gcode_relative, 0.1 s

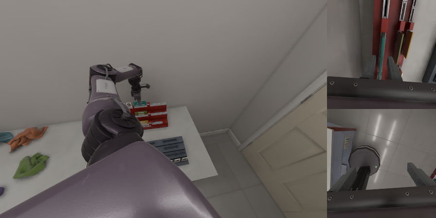R 399 -320 444, 0 0 -100, 0 -100 0, 110. L 289 727 225, 0 0 -100, -41 -91 0, 24. Base. Head 57 46. Camera 98 69 839, 37 58 -73, 84 -55 0

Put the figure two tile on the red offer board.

T2 G91 G1 X-1.3 Y-4.0 Z11.1
